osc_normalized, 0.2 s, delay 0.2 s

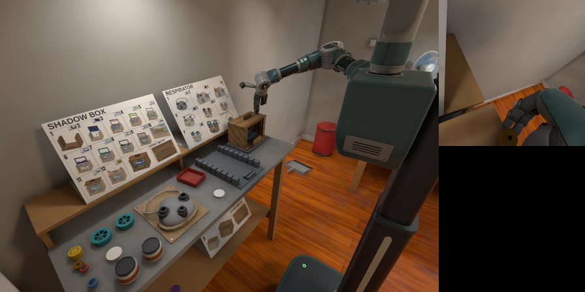R 605 -331 1009, 0 1 -100, 53 -85 -1, 25, tips 15 27 124, 24 67 126, 6 67 125, -10 42 60, -22 40 56. Base. Camera 24 702 1447, 56 -66 -50, -77 -63 -4

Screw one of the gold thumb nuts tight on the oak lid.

[-0.003, 0.003, 0.000, -0.002, 0.000, 0.526, 0.56, -0.002, 0.020, -0.005, -0.003, -0.017, -0.003, -0.004, -0.007, 0.001, 0.000, -0.007, 0.015, -0.002, -0.003, 0.006, 0.000, 0.000, 0.000]
